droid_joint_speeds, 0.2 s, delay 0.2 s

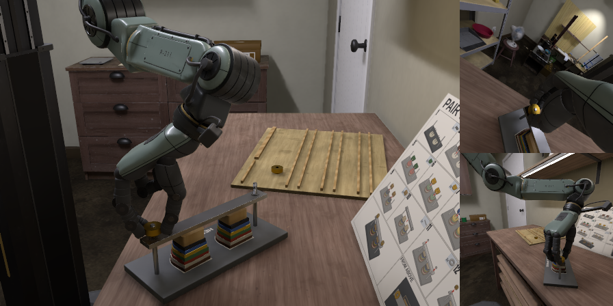R joints 34 32 54 -27 -113 132, 443 -369 106, 0 0 -100, -99 -15 0, 21, tips 19 35 148, 31 74 150, 9 75 150, -13 52 67. Torso joints 826. Base. Camera 737 -924 452, -27 90 -35, 96 28 -2

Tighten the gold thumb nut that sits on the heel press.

[-0.08, -0.22, 0.37, -0.24, 0.11, -0.58, 0.82, -0.005, -0.041, 0.006, 0.006, 0.023, 0.006, 0.005, 0.030, 0.010, 0.000, 0.000, 0.000, 0.000, 0.000, 0.000, 0.00]
